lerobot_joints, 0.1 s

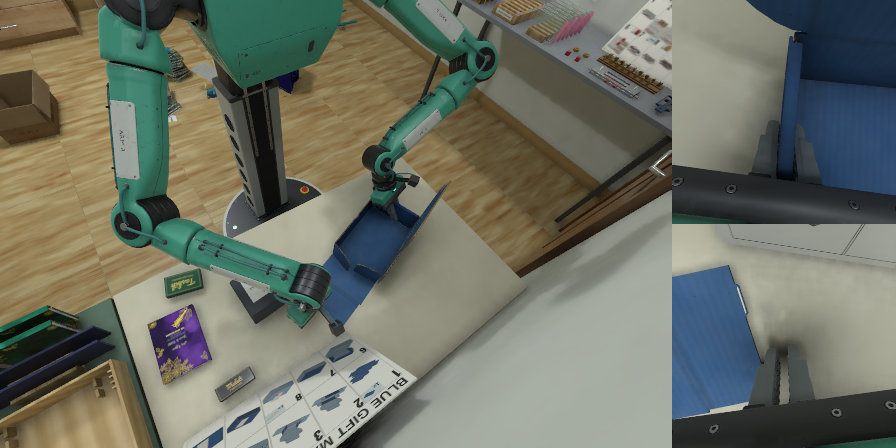R joints 32 30 -45 84 43 -89 20, 587 -238 816, 0 1 -100, 24 -97 -1, 9. L joints 61 34 -110 109 22 -79 109, 497 157 823, 48 17 -86, 23 -97 -6, 11. Torso joints 773. Base. Camera 749 -365 1613, -36 37 -86, 61 79 9
{"right_j1.pos": 32.3, "right_j2.pos": 29.7, "right_j3.pos": -45.4, "right_j4.pos": 83.9, "right_j5.pos": 42.6, "right_j6.pos": -89.4, "right_j7.pos": 20.2, "right_grip.pos": 8, "left_j1.pos": 60.5, "left_j2.pos": 33.8, "left_j3.pos": -109.8, "left_j4.pos": 109.0, "left_j5.pos": 22.2, "left_j6.pos": -78.8, "left_j7.pos": 109.2, "left_grip.pos": 10, "t1.pos": 772.6, "forward.pos": 0.0, "left.pos": 0.0, "turn_left.pos": 0.0}

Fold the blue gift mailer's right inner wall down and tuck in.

{"right_j1.pos": 34.5, "right_j2.pos": 27.9, "right_j3.pos": -46.4, "right_j4.pos": 80.2, "right_j5.pos": 42.8, "right_j6.pos": -88.7, "right_j7.pos": 16.4, "right_grip.pos": 9, "left_j1.pos": 59.5, "left_j2.pos": 32.8, "left_j3.pos": -110.9, "left_j4.pos": 107.8, "left_j5.pos": 19.3, "left_j6.pos": -80.0, "left_j7.pos": 110.3, "left_grip.pos": 8, "t1.pos": 771.7, "forward.pos": 0.0, "left.pos": -0.1, "turn_left.pos": 0.0}
